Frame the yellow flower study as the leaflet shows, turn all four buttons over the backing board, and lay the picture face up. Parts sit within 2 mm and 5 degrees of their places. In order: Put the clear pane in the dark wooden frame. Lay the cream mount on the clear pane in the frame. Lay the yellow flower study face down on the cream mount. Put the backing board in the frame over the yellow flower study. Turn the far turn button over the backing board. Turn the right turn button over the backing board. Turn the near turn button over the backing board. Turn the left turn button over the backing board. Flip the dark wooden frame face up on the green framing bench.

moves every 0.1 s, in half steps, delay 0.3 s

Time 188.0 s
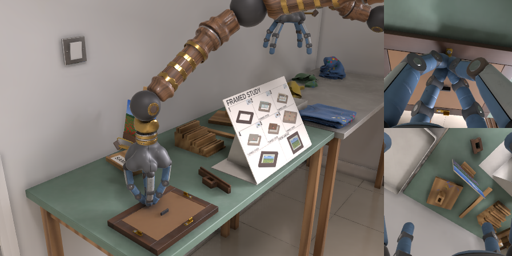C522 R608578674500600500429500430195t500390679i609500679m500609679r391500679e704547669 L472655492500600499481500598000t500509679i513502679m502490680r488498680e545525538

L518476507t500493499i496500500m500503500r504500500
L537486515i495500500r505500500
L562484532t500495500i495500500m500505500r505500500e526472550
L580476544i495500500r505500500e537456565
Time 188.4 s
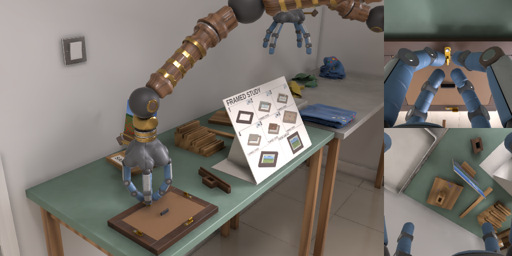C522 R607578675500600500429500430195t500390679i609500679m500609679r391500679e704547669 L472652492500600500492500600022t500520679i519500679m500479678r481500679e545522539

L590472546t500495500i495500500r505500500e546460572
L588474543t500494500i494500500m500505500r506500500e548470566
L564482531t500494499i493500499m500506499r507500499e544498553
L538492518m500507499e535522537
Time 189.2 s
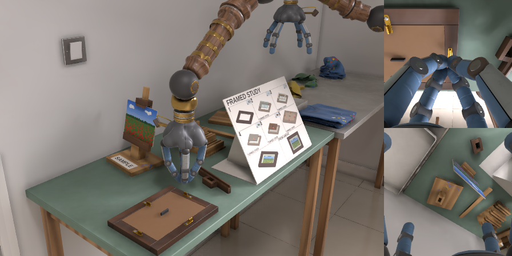C522 R608578675500600500429500430195t500390679i609500679m500609679r391500679e704547669 L498644506499600500492500600004t500510681i512499681m500487681r489499681e560511562

hold
L502500499t500493496i491500495r509500495
L502510499i492500495
L502522499r508500495
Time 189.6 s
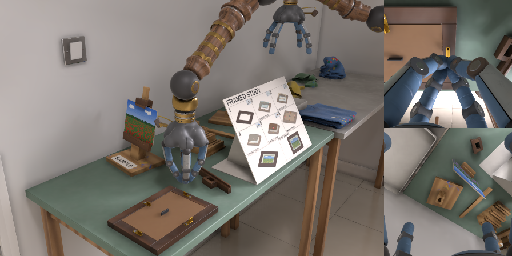C522 R607578675500600500429500430195t500390679i609500679m500609679r391500679e704547669 L498644506500600500492500600003t500510681i511499681m500488680r489499681e561512562

L501534497t500494496
L501540497i492500496
L503532497
L502518499r508500496
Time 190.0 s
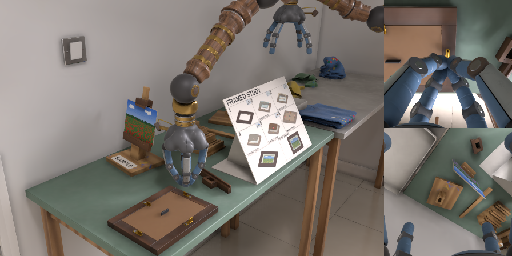C522 R608578675500600500429500430195t500390679i609500679m500609679r391500679e704547669 L498648506500600500492500600003t500509680i511499681m500488680r489499681e560514562

L502512499t500494497m501507496
L502508499i493499496r507499496e495508493
L502508499t500492496i489500494m500510494r511500494
L502510499
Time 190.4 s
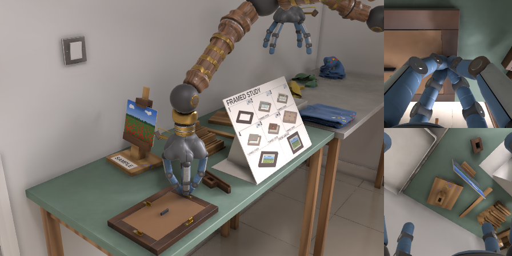C522 R608578675500600500429500430195t500390679i609500679m500609679r391500679e704547669 L498654505500600500492500600003t500510680i511499681m500488680r489499680e560520560

L501512497500496500500
L500516496500492500500i491499495
L498520494500484500500t500493496i491499495m502509495r511502494
L496522491500476500500
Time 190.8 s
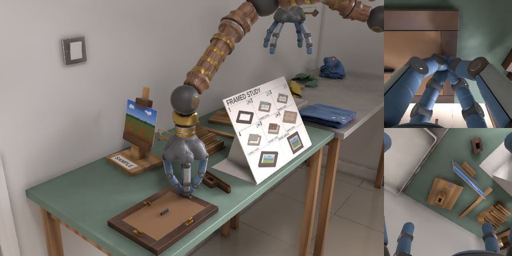C522 R608578675500600500429500430195t500390679i609500679m500609679r391500679e704547669 L498655506500600500492500600000t500508679i509500679m499489679r490497680e560520560

L494522487500466500500t500493497i490500496m501510496r512503495e489514485
L493522483500454500500i490500495e493514488
L494522481500438500500e505536496
L497522477499424498500
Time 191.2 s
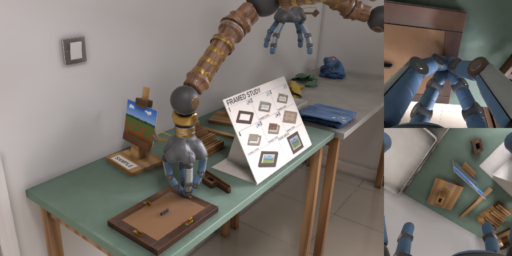C522 R608578675500600500429500430195t500390679i609500679m500609679r391500679e704547669 L498655505500600500477500597000t500507679i509500679m499489679r490497680e559520559

L499524477497420499500
L502524475498420501500e489510485
L508524477498420501500e490506487
L508524477498422501500e490506487
